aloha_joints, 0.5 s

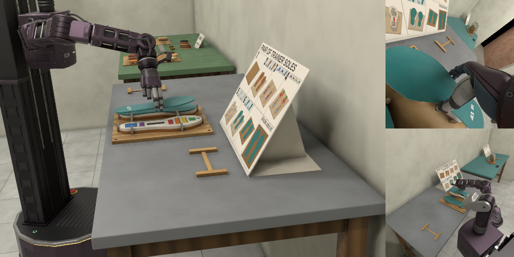R joints 104 44 -121 71 69 -76 98, 603 -373 92, -1 0 -100, 41 -91 0, 66, tips 12 0 104, 20 80 107, 5 75 105, -8 36 47, -18 35 43. Torso joints 603. Base. Camera 1021 -1685 502, -21 92 -34, 98 21 -5
[1.816, 0.764, -2.118, 1.240, 1.203, -1.319, 1.710, 0.81, 0.012, 0.000, 0.104, 0.020, 0.080, 0.107, 0.005, 0.075, 0.105, -0.008, 0.036, 0.047, -0.018, 0.035, 0.043, 0.603, 0.000, 0.000, 0.000]

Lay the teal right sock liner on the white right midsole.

[1.724, 0.673, -2.096, 1.025, 1.229, -1.292, 1.690, 0.63, 0.013, 0.012, 0.105, 0.021, 0.079, 0.107, 0.005, 0.066, 0.104, -0.008, 0.036, 0.047, -0.018, 0.035, 0.043, 0.603, 0.000, 0.000, 0.000]
